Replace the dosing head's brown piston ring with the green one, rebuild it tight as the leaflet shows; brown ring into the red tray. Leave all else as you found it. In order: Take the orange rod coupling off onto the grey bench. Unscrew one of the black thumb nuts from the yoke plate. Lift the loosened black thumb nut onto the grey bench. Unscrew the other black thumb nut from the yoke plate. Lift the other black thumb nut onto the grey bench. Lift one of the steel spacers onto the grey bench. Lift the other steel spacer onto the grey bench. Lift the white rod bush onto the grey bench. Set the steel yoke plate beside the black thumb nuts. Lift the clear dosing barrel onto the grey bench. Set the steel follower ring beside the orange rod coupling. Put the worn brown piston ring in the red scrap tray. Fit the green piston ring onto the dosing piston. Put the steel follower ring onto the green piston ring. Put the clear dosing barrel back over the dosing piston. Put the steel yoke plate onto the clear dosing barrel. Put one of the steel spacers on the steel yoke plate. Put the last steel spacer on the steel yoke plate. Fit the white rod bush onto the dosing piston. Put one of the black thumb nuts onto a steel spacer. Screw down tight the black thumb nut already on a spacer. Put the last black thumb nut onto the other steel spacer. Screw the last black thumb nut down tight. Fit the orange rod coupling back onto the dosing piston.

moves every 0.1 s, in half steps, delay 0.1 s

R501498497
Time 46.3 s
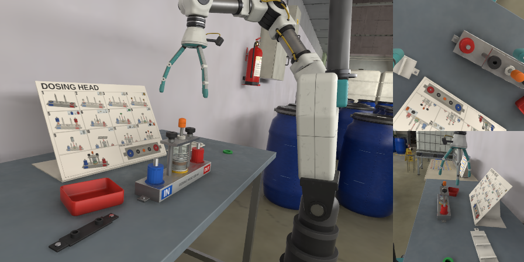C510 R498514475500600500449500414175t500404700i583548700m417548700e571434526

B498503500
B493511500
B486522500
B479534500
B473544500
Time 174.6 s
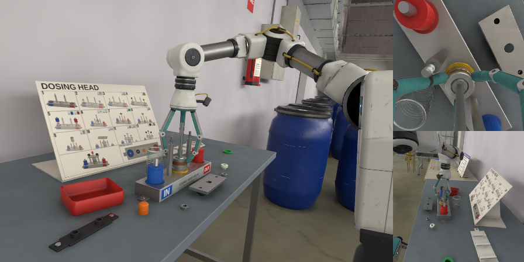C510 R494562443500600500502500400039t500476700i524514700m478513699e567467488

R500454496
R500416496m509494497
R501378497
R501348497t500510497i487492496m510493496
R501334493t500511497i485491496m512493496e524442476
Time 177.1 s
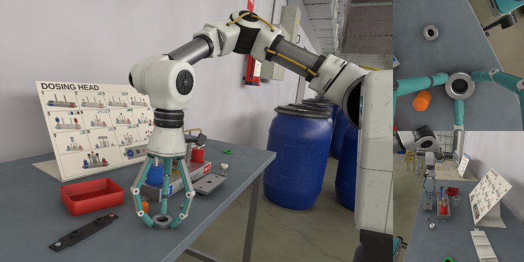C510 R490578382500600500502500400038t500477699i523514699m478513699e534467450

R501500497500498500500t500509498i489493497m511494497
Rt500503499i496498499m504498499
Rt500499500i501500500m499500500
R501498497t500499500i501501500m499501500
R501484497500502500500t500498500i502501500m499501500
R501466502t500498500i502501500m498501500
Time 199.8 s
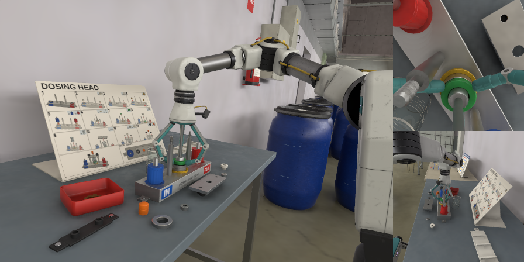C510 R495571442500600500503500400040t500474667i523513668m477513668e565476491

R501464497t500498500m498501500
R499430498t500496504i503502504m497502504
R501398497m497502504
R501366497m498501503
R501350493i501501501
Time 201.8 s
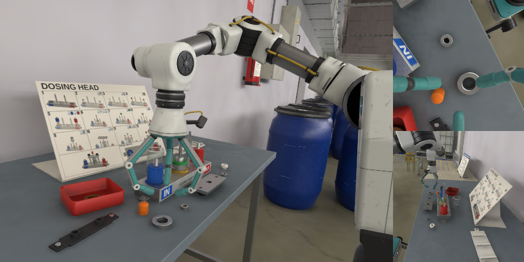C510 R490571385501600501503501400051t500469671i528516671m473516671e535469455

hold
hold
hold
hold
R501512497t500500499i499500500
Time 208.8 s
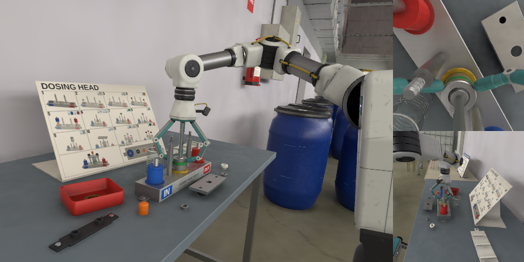C510 R495568443500600500503500400044t500472666i525515667m475515667e566474491

R501370497t500498503i502501503
R499358498500494500500t500499501
R490368502500466500500t500499501m499500500e513458485
R479392507500432500500
R469428514500398500500
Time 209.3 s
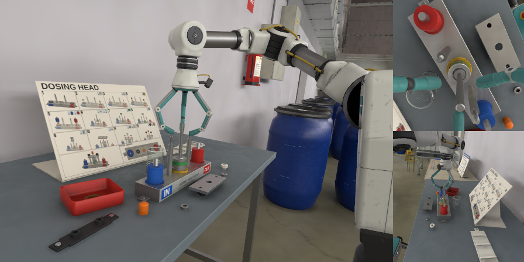C510 R494545443500600500507500400050t500469671i527516671m473516671e570465489

R463456516502378499500
R462476519502370499500
R464486518502376499500
R474490511500410500500
hold
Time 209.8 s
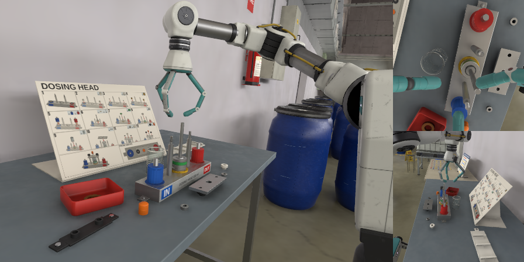C510 R487535446500600500575500434051t500468671i527516671m472516671e566467488

R496498500501480502500
hold
hold
hold
Rt500497504i502501504m498501504
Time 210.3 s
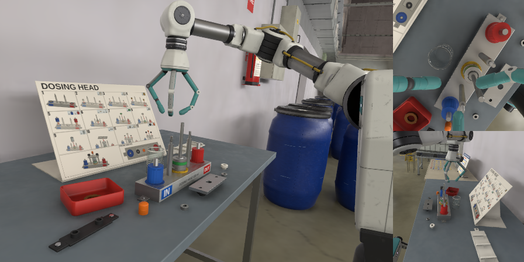C510 R486535447500600500588500452051t500468671i527516671m472516671e565469488

Rt500483516i514508516m486508516
Rt500460525i534519526m466520526
Rt500447522i544525523m457525523
Rt500457510i537521511m463521511
Ri521512502m479512502
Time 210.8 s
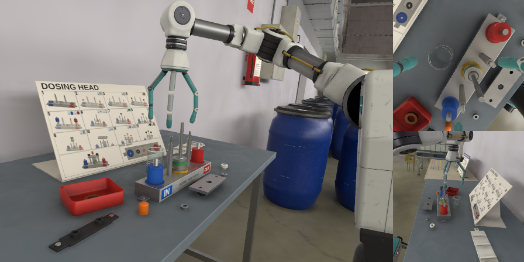C510 R486535447500600500588500452163t500410700i575543700m425543700e565469488

Rm492505499
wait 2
R497502499t500506500i495497500m505497500e499498498
R492508501t500512500i490494500m509494500
R488512503t500512500i490494500m510494500
R486514504t500512500i491495500m510494500
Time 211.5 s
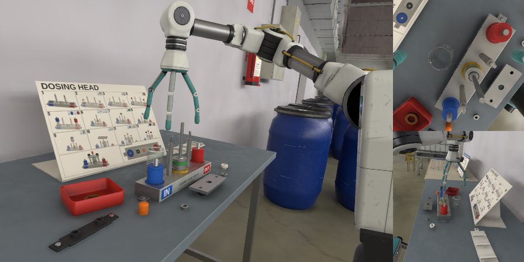C510 R485536448500600500588500452161t500414700i575543700m424543700e564468487

R487514506t500512500i491495500m510494500
R485514506t500512500i491495500m510494500
R482518508t500512500i491495500m510495500
R480522509t500512500i491495500m510494500
R475528509t500512500i491495500m510494500
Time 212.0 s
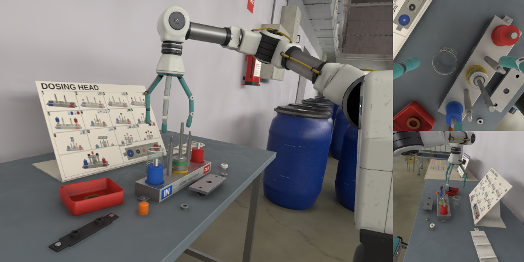C510 R482539450500600500588500452125t500433700i561535700m440534700e562471487

R474528509t500512500i491495500m510494500
R474530511t500512500i490494500m510494500
R476528510t500512500i490494500m510494500
R482526508t500512500i490494500m511494500
R488522503t500505500i490494500m511494500
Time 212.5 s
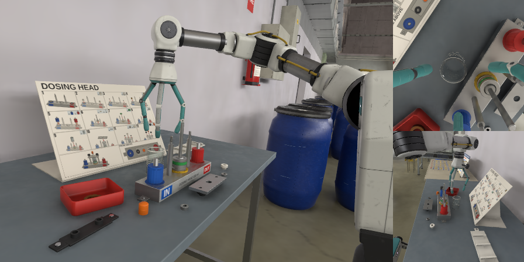C510 R477545452500600500588500452087t500453700i546526700m456525700e559474486

R492518501t500505500i490494500m505498500
R496518500i496498500m504498500
R496518500t500501500
R496518500t500505499i494497499m508495499
R497512499t500501500i498499500m501500500
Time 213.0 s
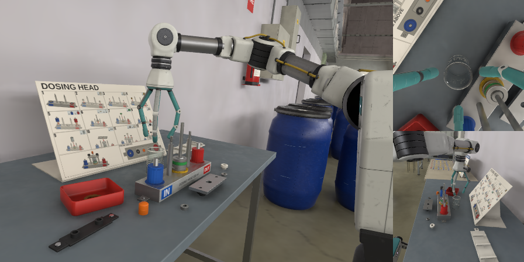C510 R475549453500600500588500452070t500460700i537521700m465520700e558476486

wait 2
R501498497t500499500
Rm499500500
hold
R501510497
R503532497
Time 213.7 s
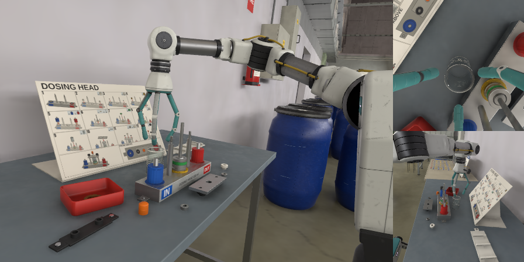C510 R474551453500600500588500452067t500460699i534520700m466520700e558477486

R503558497
R501576497
R501576497
R501564497
R503544497
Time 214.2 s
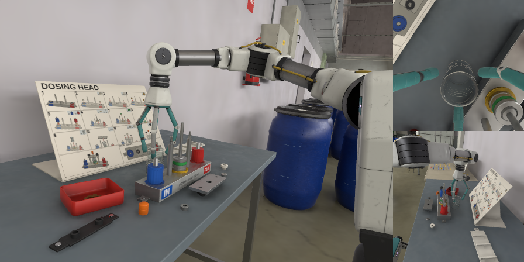C510 R475565453500600500588500452067t500460699i534520700m466520700e556483488

hold
R501508497
hold
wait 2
Rt500505500i495497500m504497500
hold
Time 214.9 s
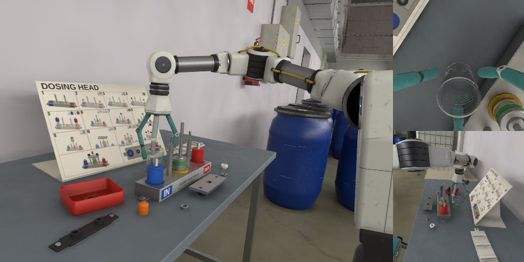C510 R475568453500600500588500452067t500460699i534520700m466520700e556485488

Rt500505500m504498500
Rt500505500i495497500m505498500
Rt500505500i495497500m505498500
Rt500505500i495497500m505497500
Rt500505500i499500500m500499500
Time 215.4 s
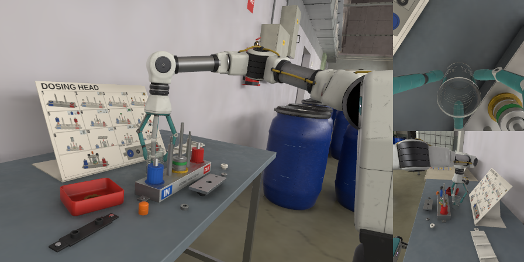C510 R475568453500600500588500452051t500469700i528516700m472516700e556485488

Rt500503499i495497498m505497499
Rt500508498i488493497m512493497
Rt500513496i481488494m519489494
R501486497m519490494
R501462497
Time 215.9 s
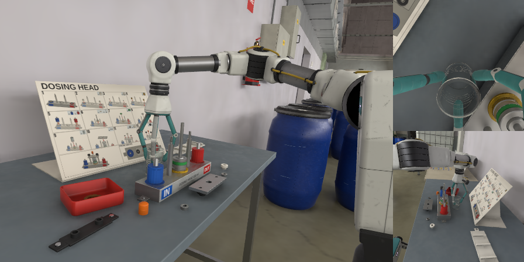C510 R475568453500600500588500452047t500471699i526515699m473515699e556485488

R502426495500504500500i481490495e506466493
R506390493500508500500e511448491
R515362489500520500500i481490494e516434486
R527348482500538500500e526430489
R540344476500556500500e532426488
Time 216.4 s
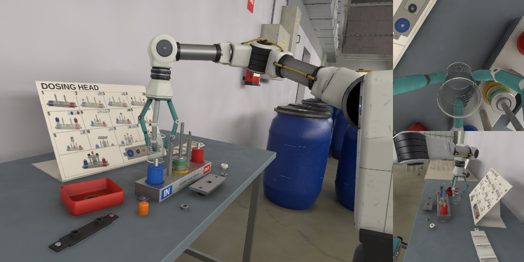C510 R476550453500600500585500447047t500471699i526515699m473516699e559474486

R547344473500570500500e537420484
R554348470499580498500
R559354465499588498500
R565388463499596498500
R568440461499604498500
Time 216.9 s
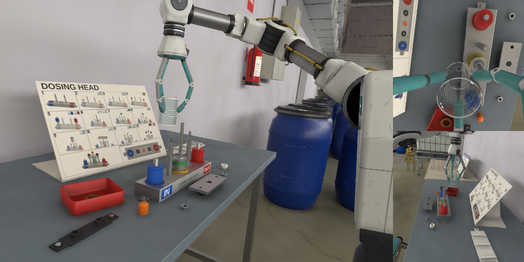C510 R484523448499600500553500415047t500471699i526515699m473516699e566461484

R559508465499590498500
R540576476499560498500
R519622487e503536527
R505646496
R502636495i480491495m519491495
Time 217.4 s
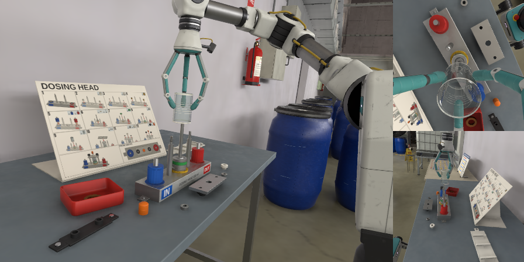C510 R494528443500600500503500400047t500471699i526515699m473516699e572459486

R502610495
R503576497
R501542497
hold
hold
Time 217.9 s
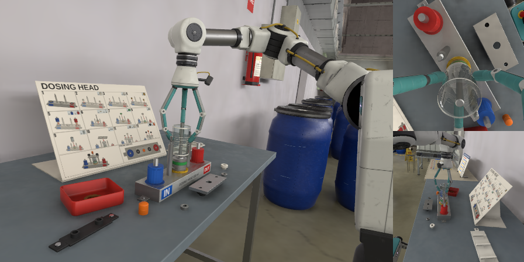C510 R494547443500600500502500400047t500472699i526515700m473516699e570466489

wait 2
R501498497
R500502496
R502506495
R500510496
R500510496
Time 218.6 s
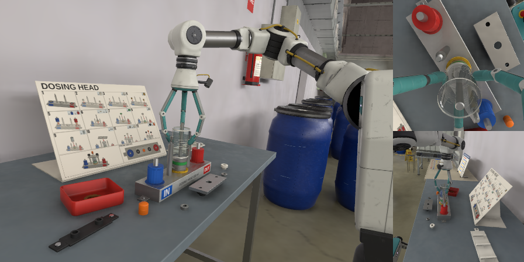C510 R494548442500600500502500400047t500472699i526515700m473516699e569466489

R500510496
R500510496
R500512496
R501512497
R501512497
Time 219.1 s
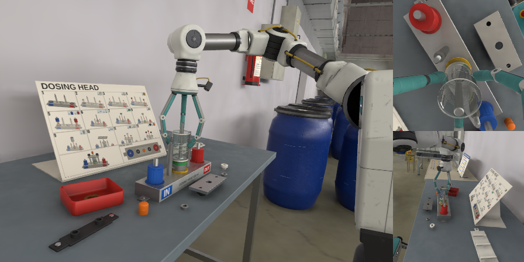C510 R494550442500600500502500400047t500472699i526515700m473516699e569467489

R501512497
R501512497
R500512496
R500512496
R500512496
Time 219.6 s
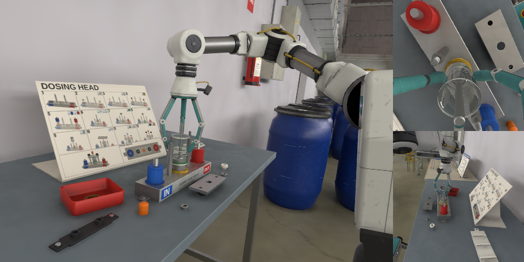C510 R494553442500600500502500400047t500472699i526515700m473516699e568468490

R499512498
R499510498m520491494
R501510497
R500510496
R500512496
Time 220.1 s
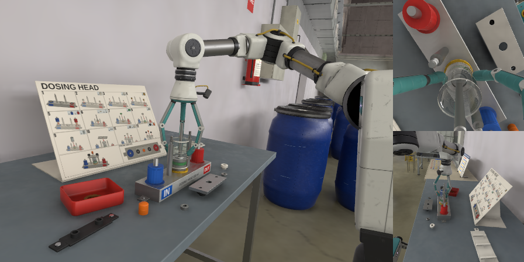C510 R494556442500600500502500400047t500472699i526515700m474516699e568470490

R501510497
hold
hold
hold
Rt500508498i485494496m515493496
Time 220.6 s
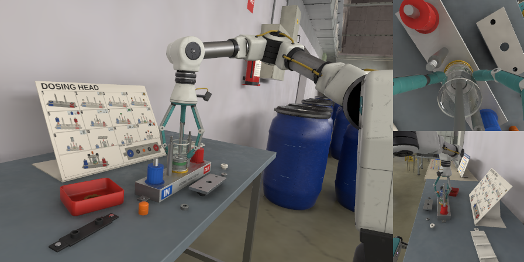C510 R494558442500600500502500400047t500471698i526515700m474516699e568470490

R498500496500498500500t500503500i495498499m505498499
Rt500499500i501500500m499500500
R500498496501500502500t500499500i501501500m499501500
R500484496t500499500i501501500m498501500
R501462497t500498500i501501500m498502500
R501424497t500495500i505503500m495503500e514468492
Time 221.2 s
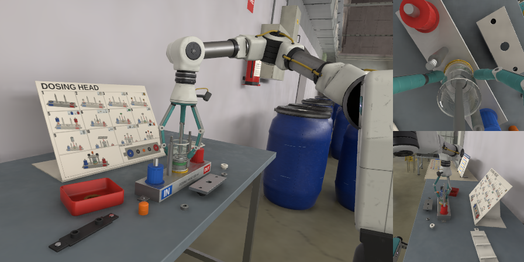C510 R494557442500600500503500400052t500469699i529516700m472517699e568470490

R503392497502498499500t500489500i509506500m491505500
R515370489502484499500t500485500i513508500m487507500
R534374478502464499500t500484501i513508500m486507500
R565424465500428500500
R594488450499396498500t500495500
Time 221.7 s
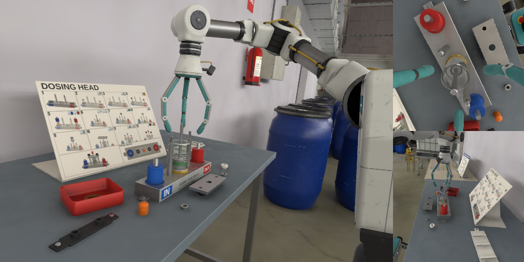C510 R498535440499600500519500402091t500448700i545526700m455526699e573461488

R608554444499378498500t500498500e535540539
R608598444501378497500e524552540
R590626452500398500500
R570636460500422500500
R543624474499452498500
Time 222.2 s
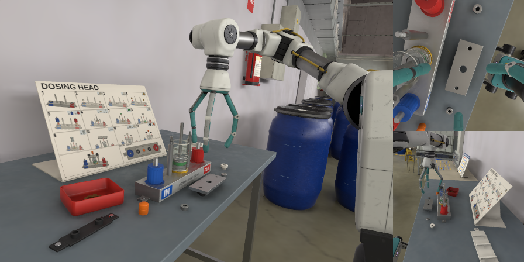C510 R516549431499600500578501437094t500446700i546527700m454527699e577468494

R522600486499474498500
R509562492
R504532494
hold
hold
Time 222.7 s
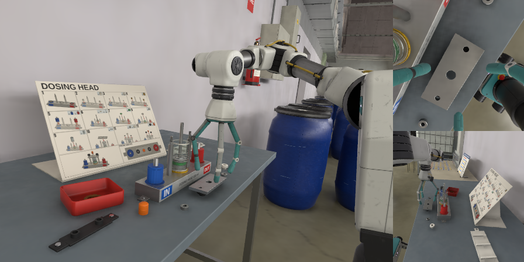C510 R520566429500600500587500451094t500446700i546527700m454527699e574477497

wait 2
R499510498
R497524497
R497536497
R497540497e493518503
R498536496e493514503
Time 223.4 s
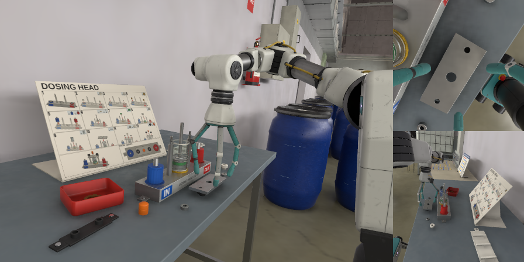C510 R520569429500600500587500451094t500446700i546527700m454527699e573479497

R501528497
hold
hold
hold
R501500497
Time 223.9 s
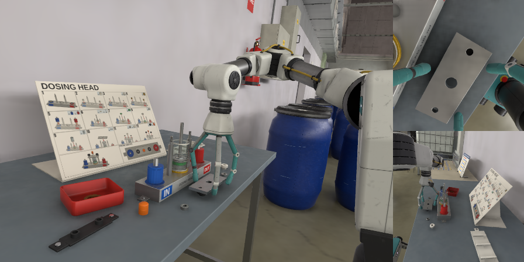C510 R520574429500600500587500451094t500446700i546527700m454527699e572481497

hold
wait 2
Rt500503500i498499500m503499500
Rt500508500i493496500m507496500
Rt500512500i490494500m511494500
Rt500512500i490494500m510494500
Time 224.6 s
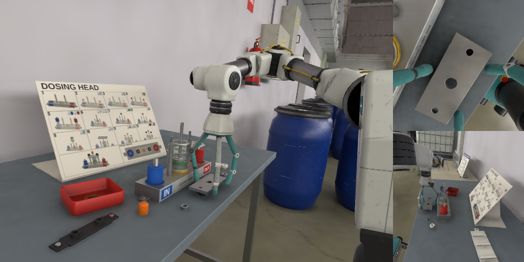C510 R520575429500600500587500451084t500452700i542524700m458524699e572481497

Rt500502500i498499500m502499500
Rt500506499i494496499m506496499
Rt500513497i487491497m513491497
Rt500517497i481489496m518488496
R501496497t500517497i486490497m513489497
